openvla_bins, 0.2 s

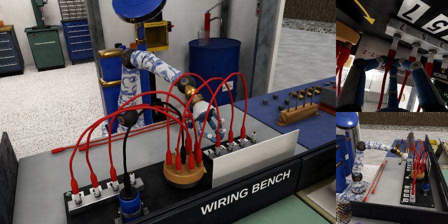R 180 90 895, 42 79 -44, 90 -34 26, 8, tips 0 -19 145, 5 6 143, -6 7 142. Base. Camera 592, -4 -89 -45

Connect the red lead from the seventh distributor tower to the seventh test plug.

127 128 128 128 128 128 1 128 118 135 137 135 139 119 134 137 128 128 128
